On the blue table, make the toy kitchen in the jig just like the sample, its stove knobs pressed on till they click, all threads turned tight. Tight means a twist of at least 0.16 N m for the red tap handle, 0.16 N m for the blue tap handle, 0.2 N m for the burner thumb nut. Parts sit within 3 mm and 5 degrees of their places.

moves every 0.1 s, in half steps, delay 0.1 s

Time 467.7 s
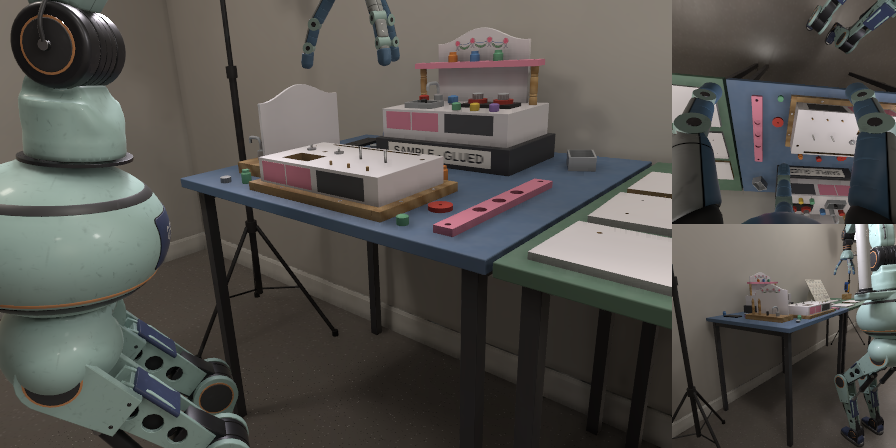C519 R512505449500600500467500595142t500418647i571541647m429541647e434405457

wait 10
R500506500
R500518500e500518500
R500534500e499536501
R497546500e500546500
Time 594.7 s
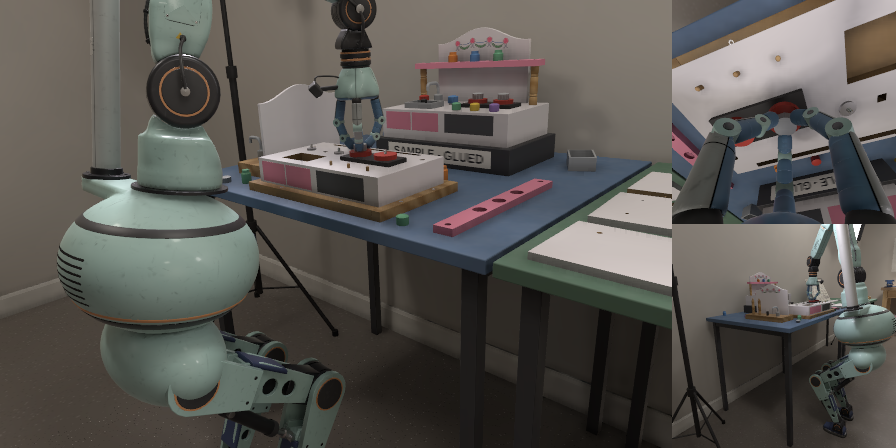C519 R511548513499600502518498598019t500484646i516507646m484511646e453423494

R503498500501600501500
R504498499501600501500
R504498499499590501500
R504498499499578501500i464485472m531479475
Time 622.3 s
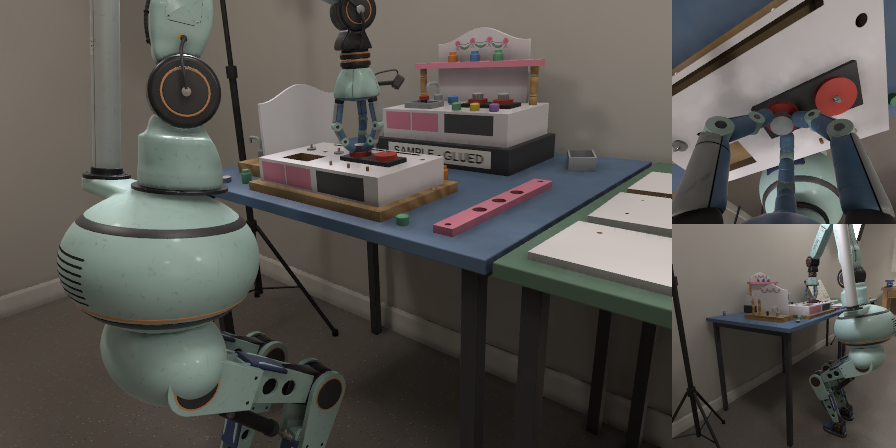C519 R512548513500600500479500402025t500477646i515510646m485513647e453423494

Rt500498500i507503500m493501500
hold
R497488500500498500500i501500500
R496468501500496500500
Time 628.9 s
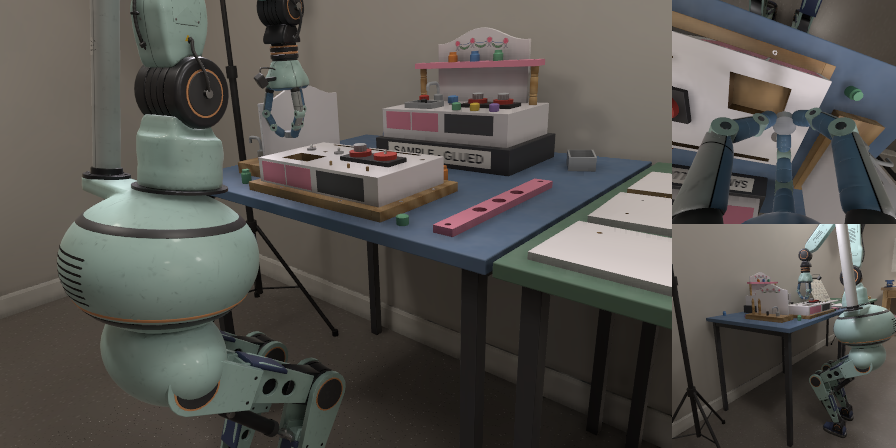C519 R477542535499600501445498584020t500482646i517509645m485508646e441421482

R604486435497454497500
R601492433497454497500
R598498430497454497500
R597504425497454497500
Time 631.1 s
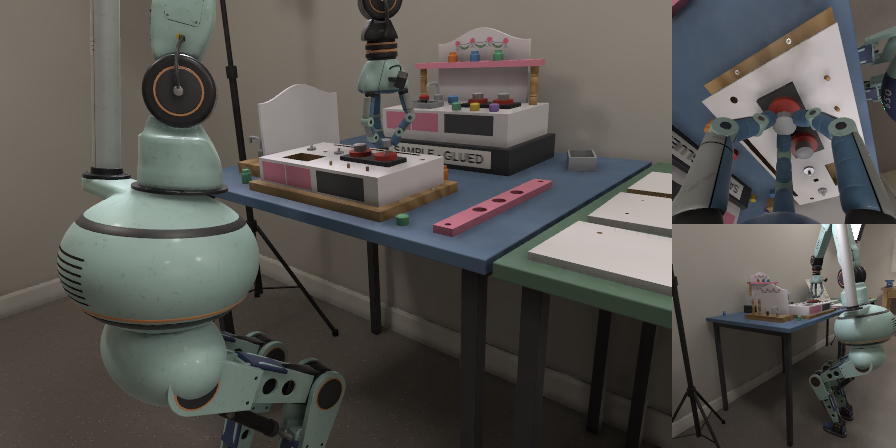C519 R524545501500600500403500523020t500482646i517509645m485508646e458425494

hold
R500504500
R500504500
R500504500
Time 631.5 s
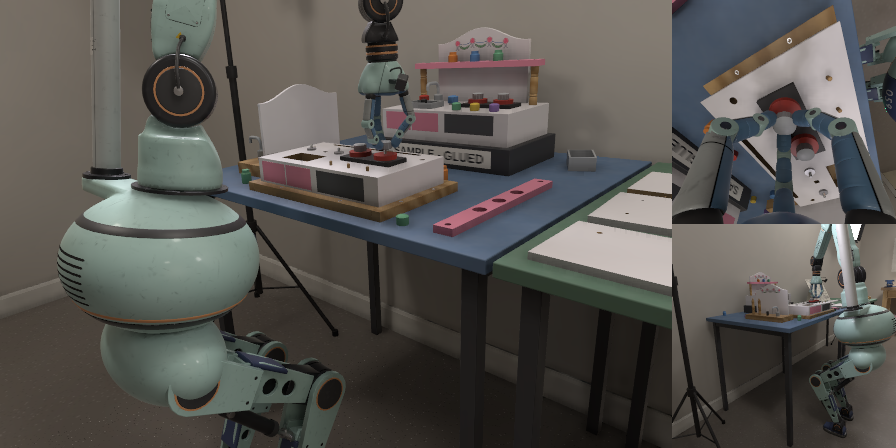C519 R524546501500600500403500523020t500482646i517509645m485508646e459425494

R500504500
R500504500
R500504500
R500504500
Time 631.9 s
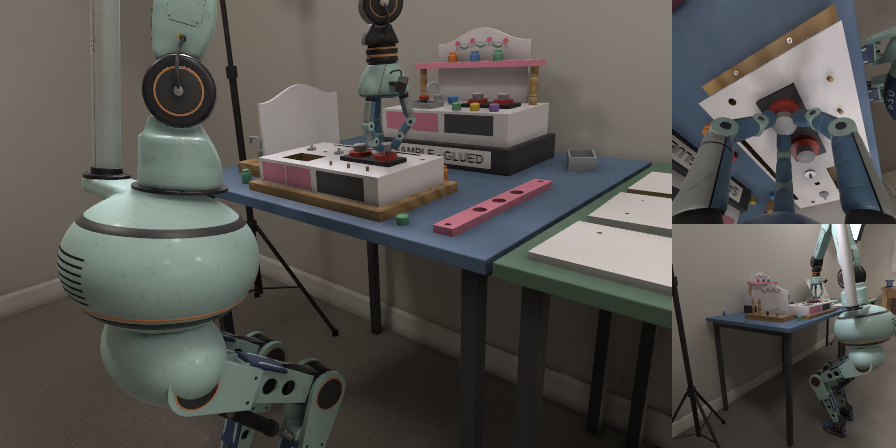C519 R524547501500600500403500523020t500482646i517509645m485508646e460425494

R500504500
R500504500
R500498500t500517491m521487487
hold
R500500500
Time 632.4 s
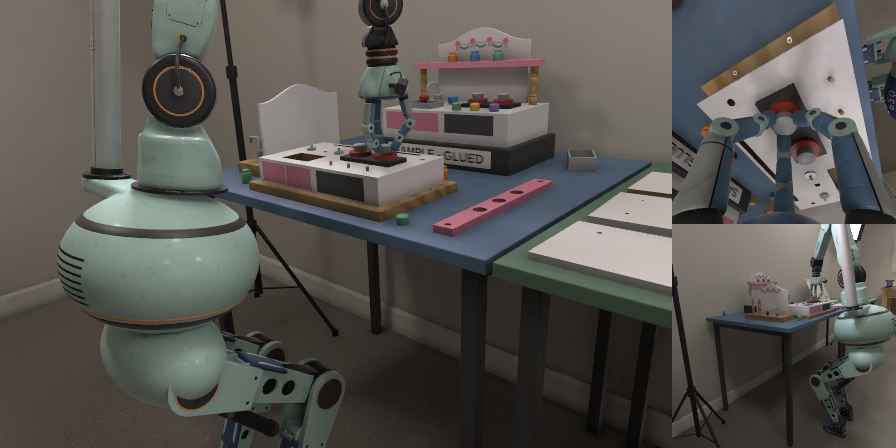C519 R524548501500600500403500523020t500482646i517510645m485508646e460425495

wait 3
R500500500500520500500
R501500499501542499500
R501500499500570500500
R501500499500596500500
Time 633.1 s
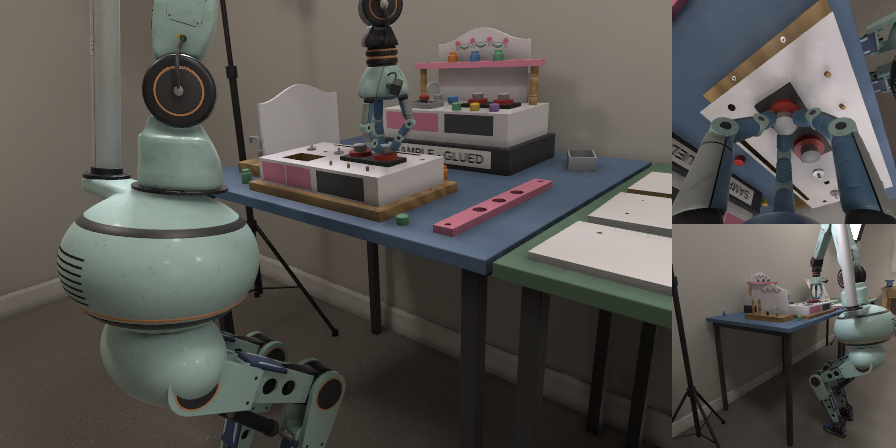C519 R524548501500600500407500538020t500482646i517509645m485509646e460425494

R501500499500608500500
R501500499500608500500
R501500499501608501500
R501500499501610501500
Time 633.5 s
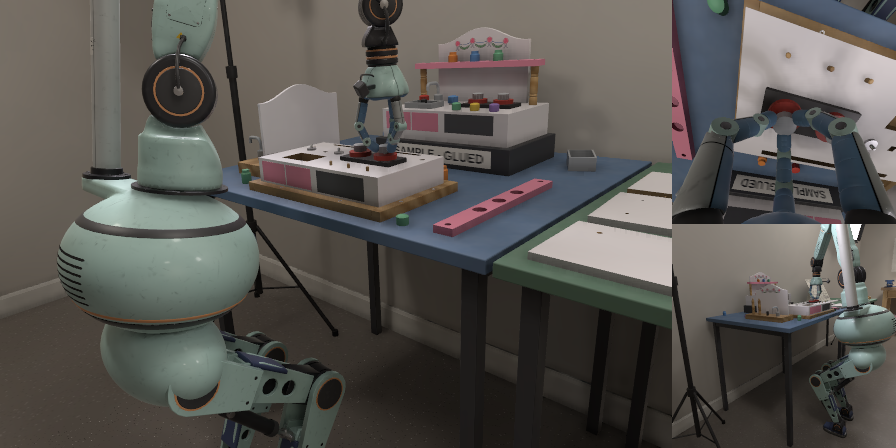C519 R524548501500600500459500591020t500482646i517509645m485509646e460425495

R501500499500608500500
R501500499500610500500
R500500497501610499500
R500500497501606499500
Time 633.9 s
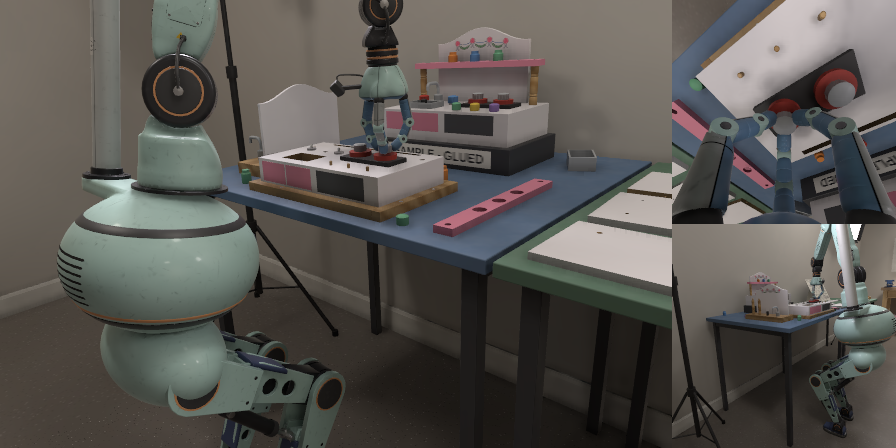C519 R524548501500600500540500591020t500482646i517509646m486509646e460425494

R500500497501608501500
R500500497501608501500
R500500497500610500500i477489486m520487487
R499500499500606500500
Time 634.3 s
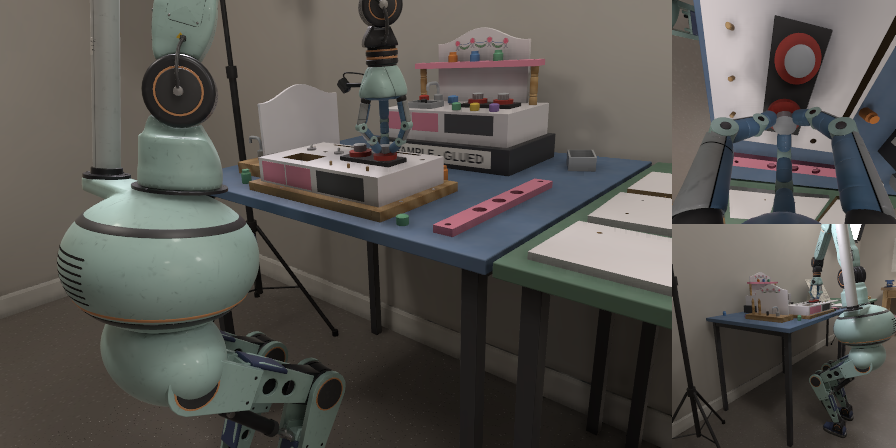C519 R524548501500600500595500533020t500482646i518509646m486509646e460425494

R500500500501608499500
R500500500501610499500
R499500499503608500500
R500500500501608501500
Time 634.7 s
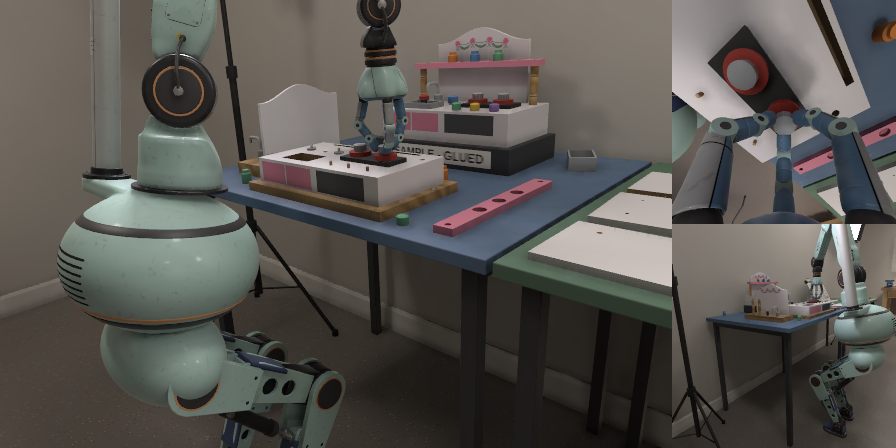C519 R523548501501600500589499454020t500482646i517509645m486508646e460425494

R500500500500610500500
R500500500500608500500
R500500500501608499500
R500500500500606500500
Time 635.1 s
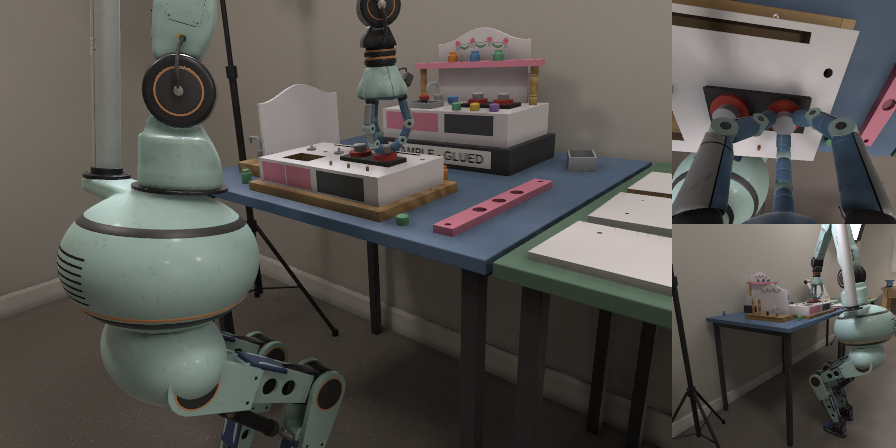C519 R523548501501600500525500403020t500482646i517509645m485508646e460425494

R500500500500608500500
R500500500500608500500
R500500500501606499500
R501500501501606499500t500518490i479489487
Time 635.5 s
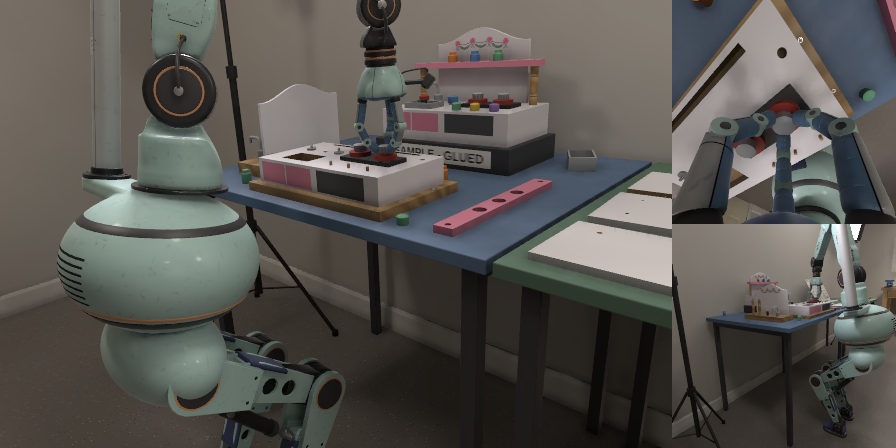C519 R523548501500600500447500415020t500482646i516509645m485508646e460425494

R501500501500592500500
R501500499501568501500
R501500499500540500500
hold
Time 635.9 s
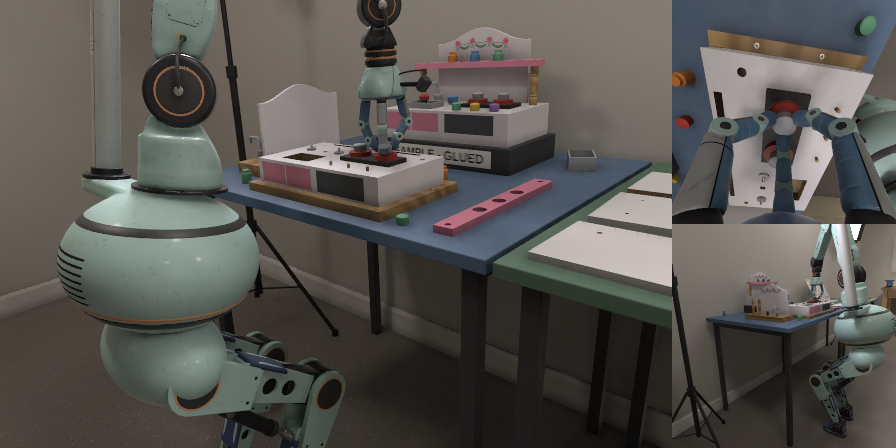C519 R523548501500600500406500467020t500482645i516510645m485508646e460425494

R500498500
hold
R500500500500498500500t500513493i484490491m516490491
R500500500500494500500t500505498i494496497m506497497
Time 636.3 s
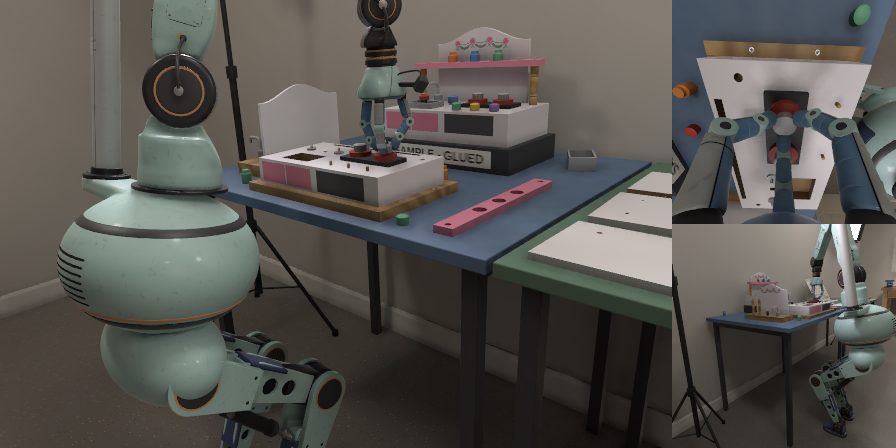C519 R523548501501600500404500472020t500482645i516510645m485508646e460425495

R500500500500486500500t500499500i501500500m499501500
R500500500500462500500t500497500i503502500m498502500
R499500499500436500500t500496500i503502500m497502500
R499500499500414500500
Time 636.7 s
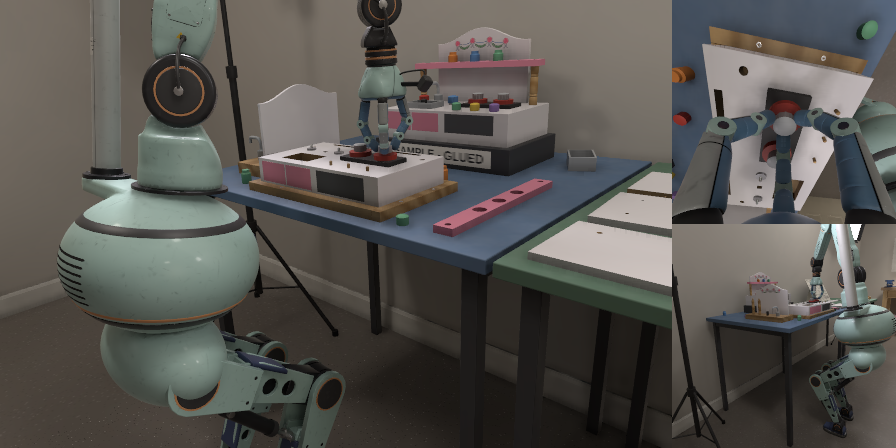C519 R523548501500600500412500453025t500479646i518512646m482509646e460425495

R500500497500400500500i501500500
R501500499499392499500t500499500i501500500m497502500
R501500499499390499500t500498500
R500500500500394500500t500498501i502500501
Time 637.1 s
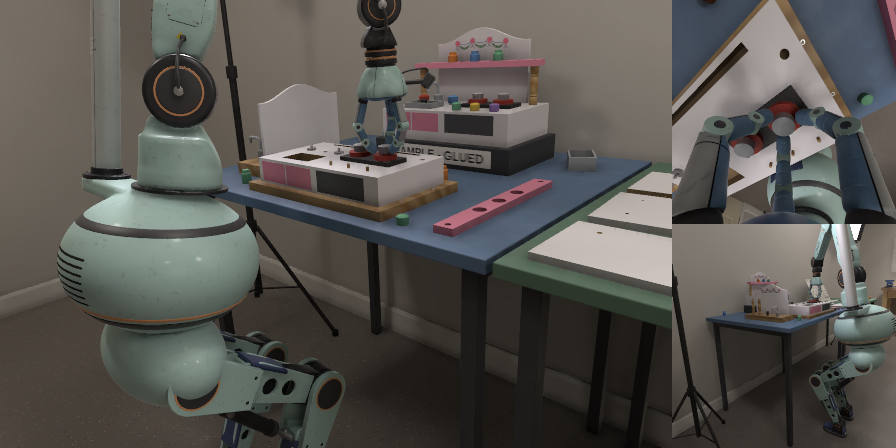C519 R524548501501600500469500405030t500477646i520512646m480511646e460425494

R500500500500392500500m499501500
R503500500500392500500
R501500499499394501500
R500500500499392499500
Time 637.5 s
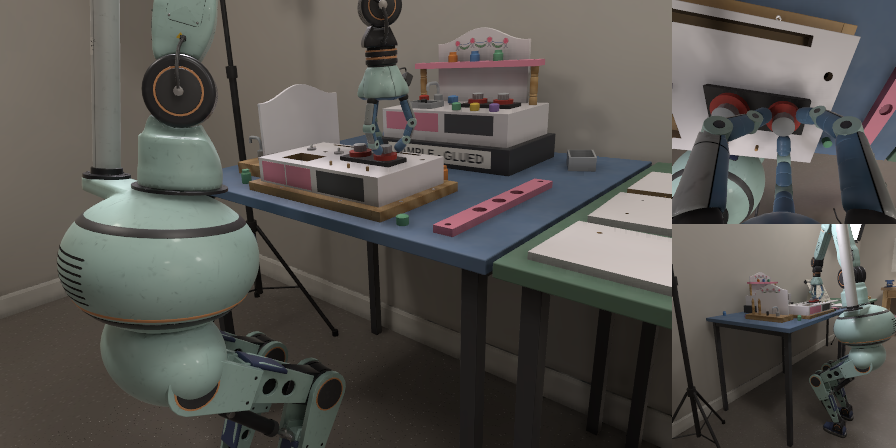C519 R524548501500600500548500412034t500475647i522512646m478512646e460425494

R500500500499392499500
R500500500500392500500
R500500500500394500500
R500500500499394499500
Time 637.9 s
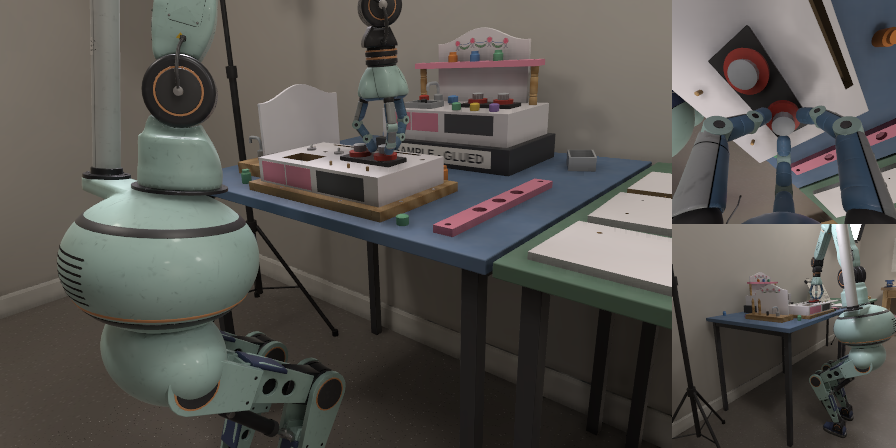C519 R524548501500600501597500476034t500475647i522512646m478512646e460425494

R500500500497394500500
R500500500499392501500
R500502500500390500500
R500502500500392500500
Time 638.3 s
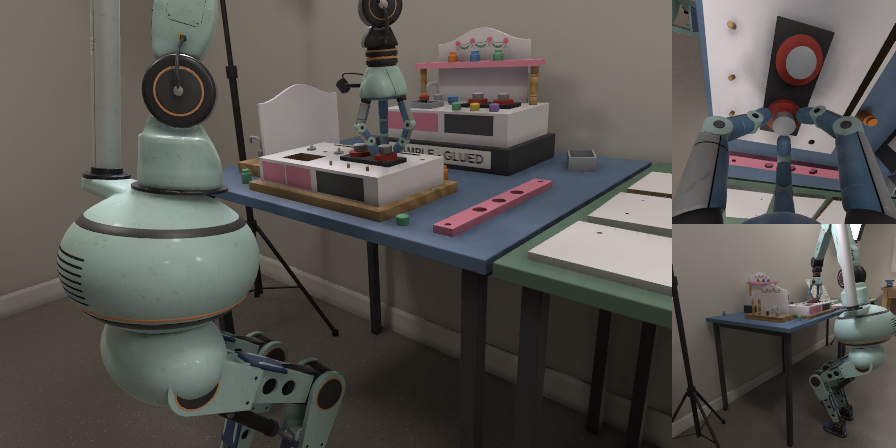C519 R524548501500600500584500554034t500475647i522512646m478512646e460425494

R500500500499392499500
R500500500499390499500
R500500500499392499500
R500500500499394501500
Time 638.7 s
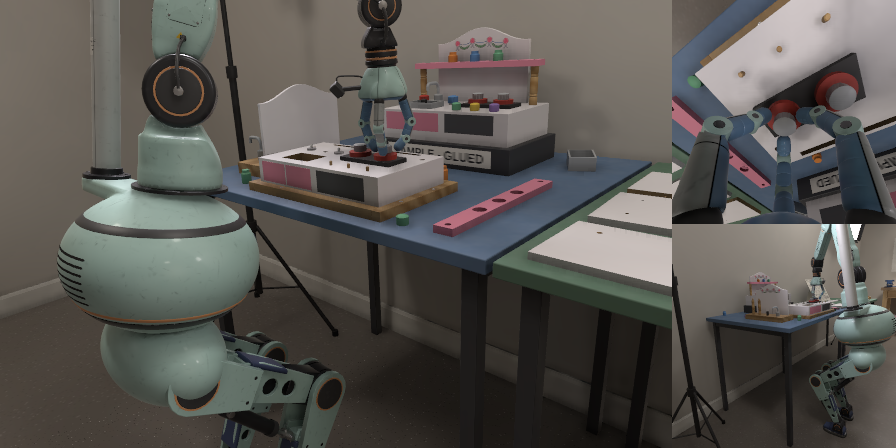C519 R524548501501600500517499599034t500475647i522512646m478512646e460425494

R500500500499394501500
R500500500499394499500
R500500500499394499500
R500500500500394500500
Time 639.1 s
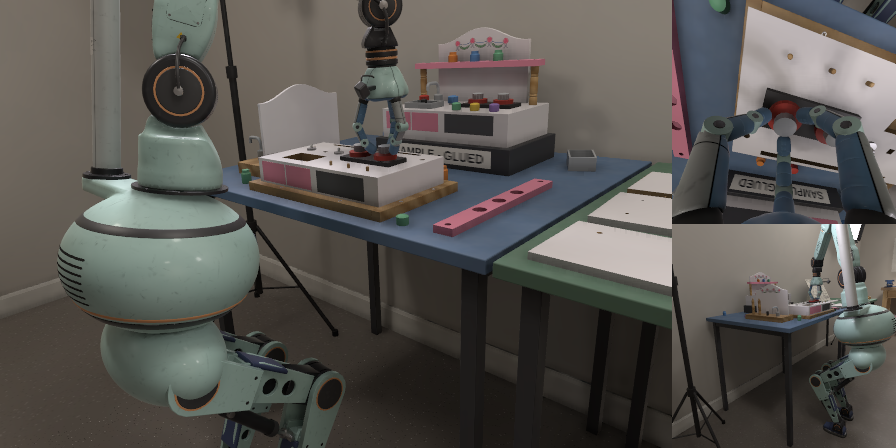C519 R524548501501600500440500580034t500475647i522512646m478512646e460425494

R500500500500396500500
R500500500499408499500
R500500500499430499500
R500500500500462500500
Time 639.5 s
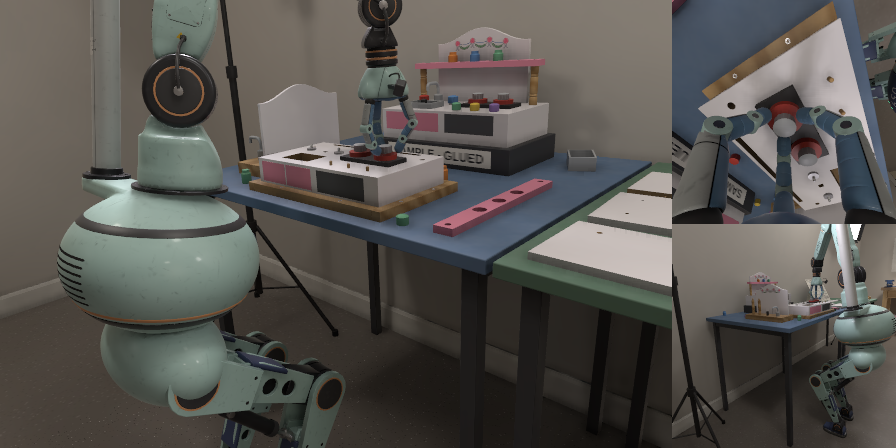C519 R524548501501600500402501520034t500475647i522512646m478512646e460425494

hold
R500500500500498500500
hold
R500500500500502500500t500505500i496498500m504498500
R500500500500506500500
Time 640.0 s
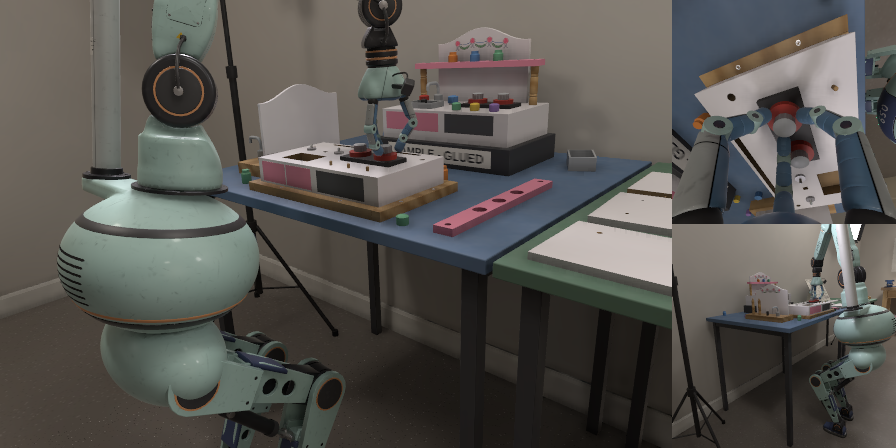C519 R524548501500600500400500510034t500475647i522512646m478512646e460425494

R500500500500514500500t500505500i496498500
R500500500500532500500t500505500i496498500m504498500
R500500500500552500500t500505500i496498500m504498500
R500500500500576500500t500501500i499500500m501500500
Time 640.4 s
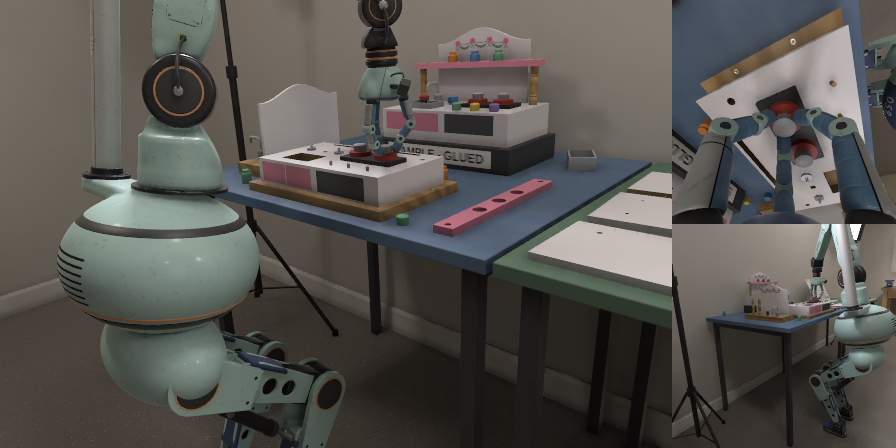C519 R524548501501600500403500522024t500481647i518510647m482511646e460425494

R500500500501598501500t500508496i490495495m509494495
R500502500501608501500t500515492i481490489m517488489
R500500500500610500500t500520489i475487484m523485485
R500500500500612500500t500518490m521486486
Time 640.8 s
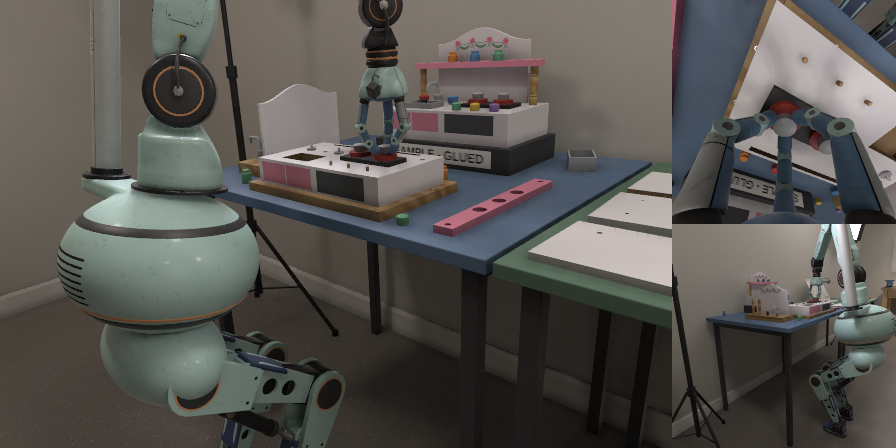C519 R524548501500600500438500578021t500483646i517509646m484510646e461425495

R500500500501612499500
R501498501501612499500
R501498501501610501500
R501498501501608501500
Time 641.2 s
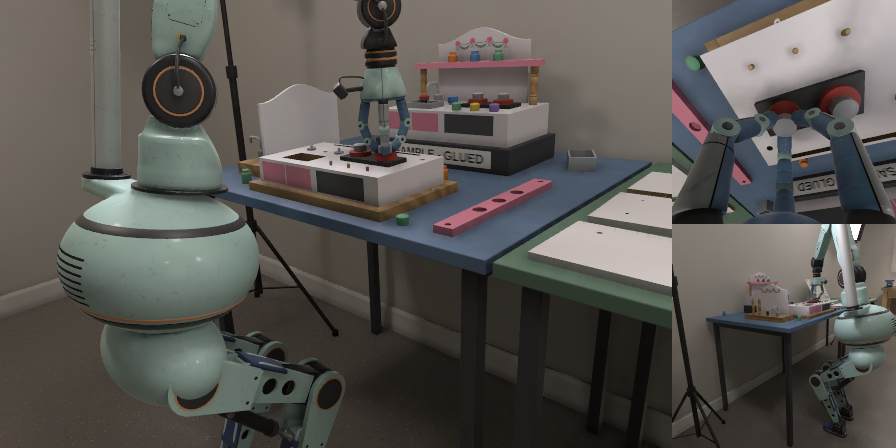C519 R523548501501600500518500598020t500483646i516509646m484510646e460425494

R501498501500608500500
R501498501501610499500
R503498500501610499500
R503498500503610500500
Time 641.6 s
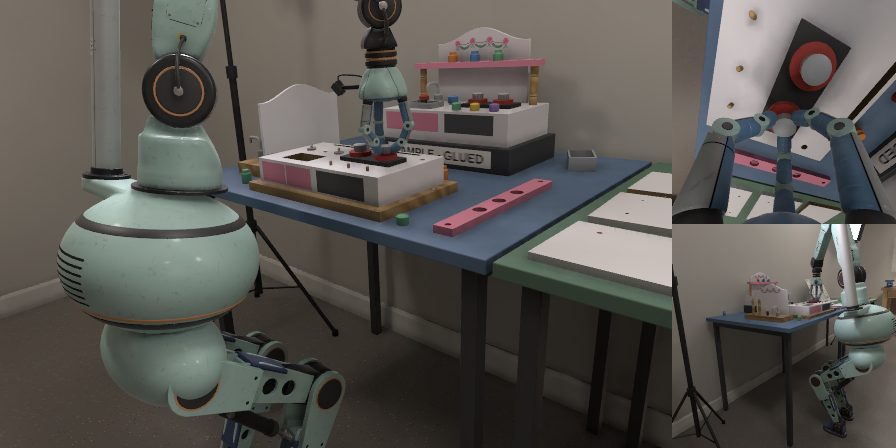C519 R523548501500600500584500554020t500483646i516509646m484509645e460425495

R503498500501610501500
R503498500500610500500
R501498499500610500500
R501498499501608499500
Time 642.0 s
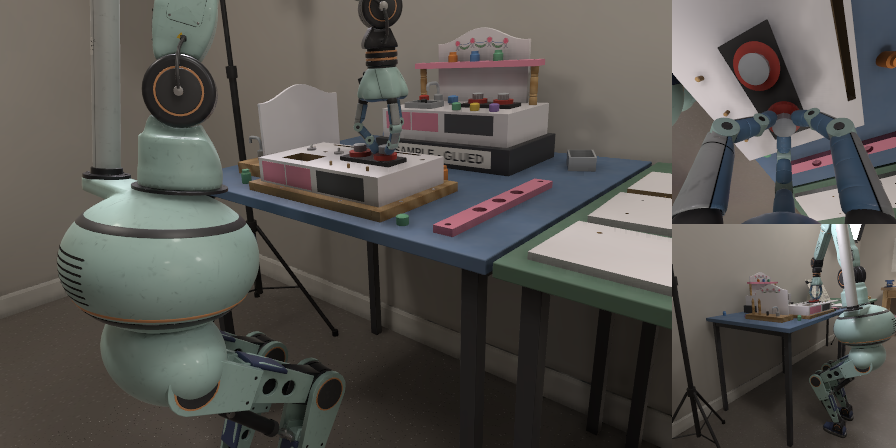C519 R523548501500600500596500473020t500482646i516509646m484509645e461425495

R501498499501610499500
R501498499500610500500
R501498499500612500500
R501498499500610500500
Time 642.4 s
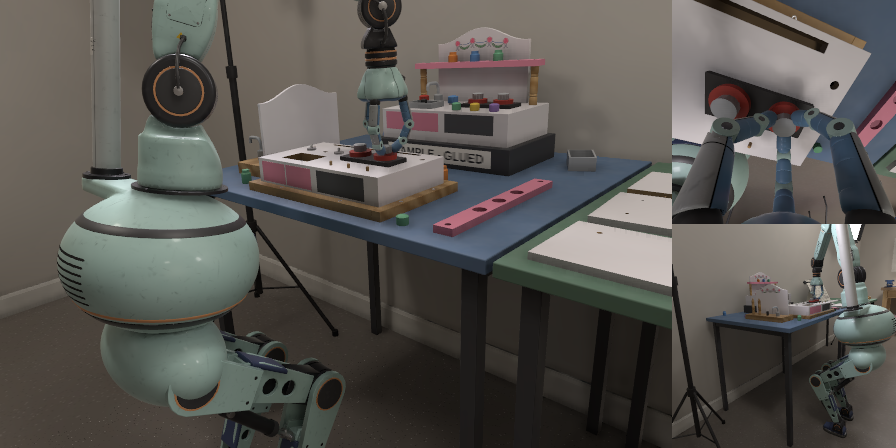C519 R523548501500600500545500411020t500482646i516509646m484509645e461425495

R501498499500610500500
R501498499500610500500
R500498497501610499500t500519490i478488486
R500498497501610499500
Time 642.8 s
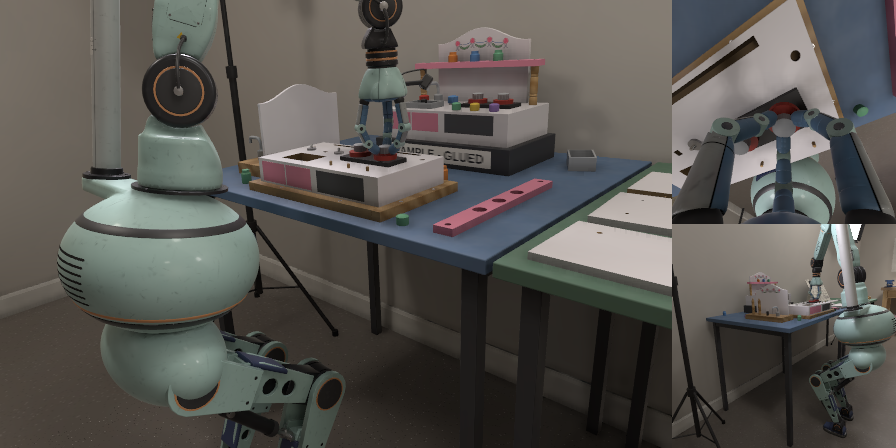C519 R524548501500600500464500407020t500482646i515509646m484509645e461425495

R500498500501608501500
R500498500501590501500
R500498500500566500500
R500498500500538500500
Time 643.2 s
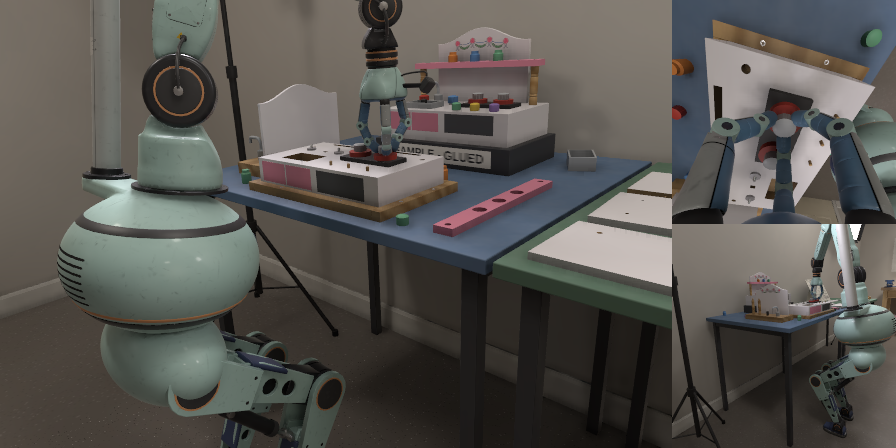C519 R524549501500600501409501458020t500483646i516509646m484509645e461425494

hold
hold
hold
hold
hold
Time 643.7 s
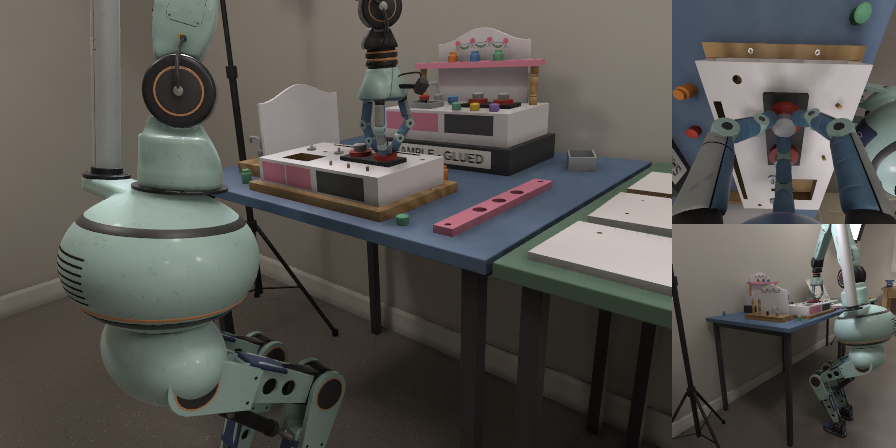C519 R524549501500600501404501474020t500483646i516509646m484509645e461425495

R500496500
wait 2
R500496500500496500500t500514493i483490490m517490491
R500496500500486500500t500505498i494496497m506497497
R500498500499460499500t500499500i501500500m499501500
R500498500499436499500t500497500i503501500m498502500
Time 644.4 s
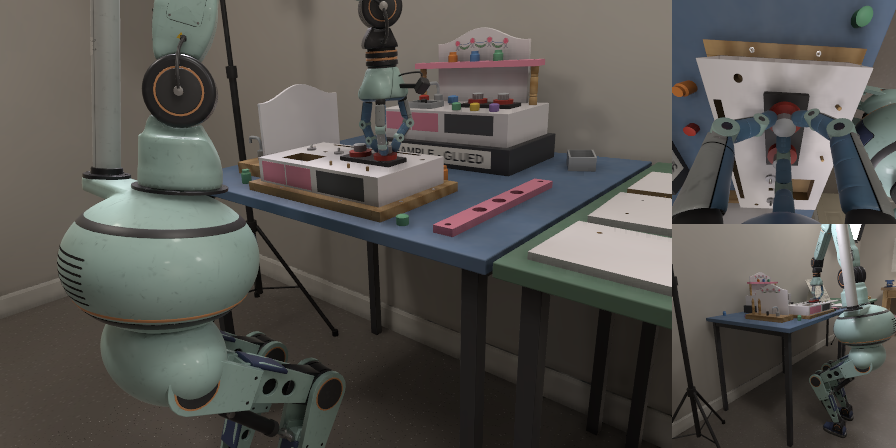C519 R524548501500600501405500469021t500482646i516510646m483509646e461425494

R500498500500412500500t500496500i504501500m497502500
R500498500499392501500
R500500500497384500500i502501500
R500500500500382500500t500498500m500501500
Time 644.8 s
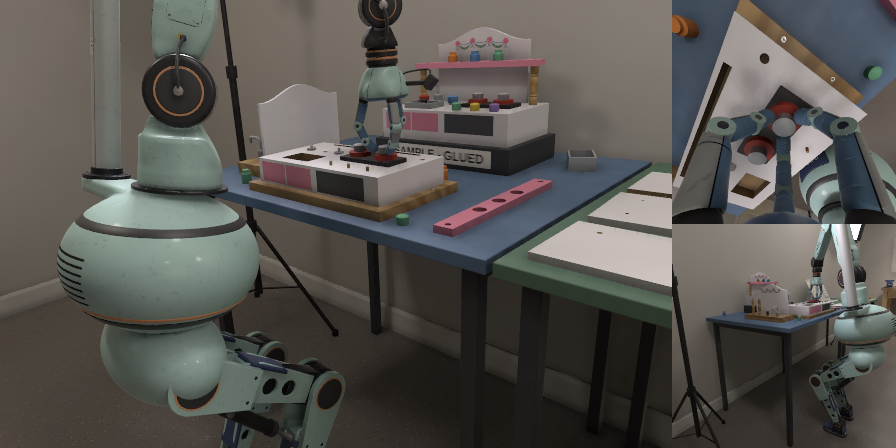C519 R524548501500600500442500419028t500478646i519511646m480511646e460425494

R499500499500382500500t500498500i501501500
R499500499500382500500m500501500
R500500500500382500500t500499500
R501500501499384499500
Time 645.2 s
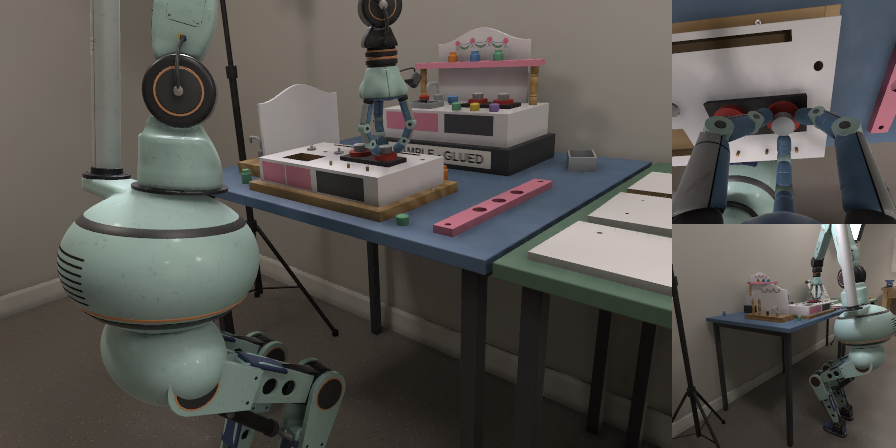C519 R524548501500600500527500404031t500476647i521512646m480512646e460425494

R500500500499382499500
R500500500500382500500m499500500
R500500500500382500500
R500500500499382499500
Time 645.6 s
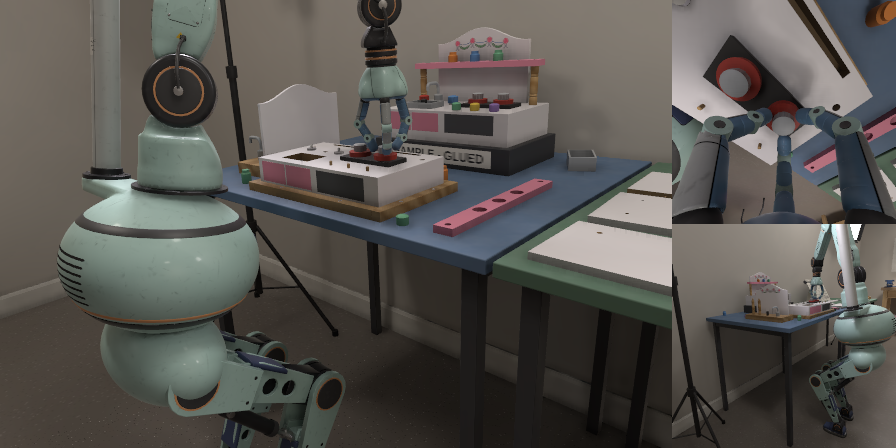C519 R524548501501600500591500459032t500476647i521512646m479512646e460425494

R500500500497382500500
R500500500499384501500
R500500500500382500500
R500500500499386499500
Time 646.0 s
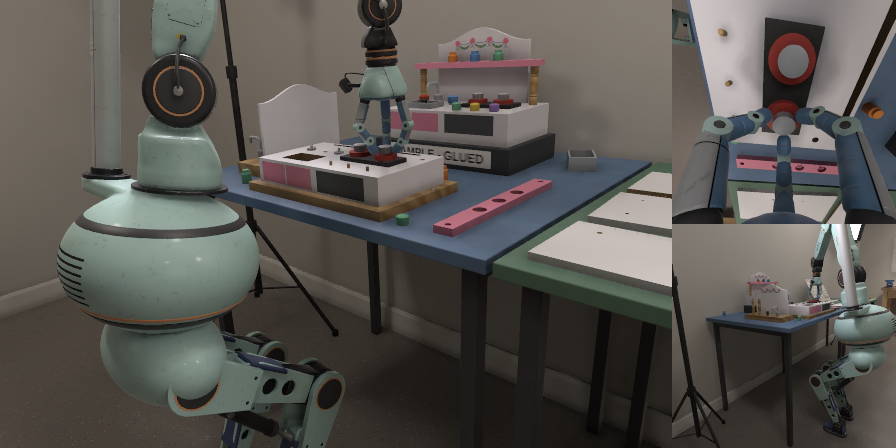C519 R524548501500600500589500546032t500476647i521512646m479512646e460425494

R500500500499382499500
R500500500500382500500
R500500500499384501500
R500500500497382500500
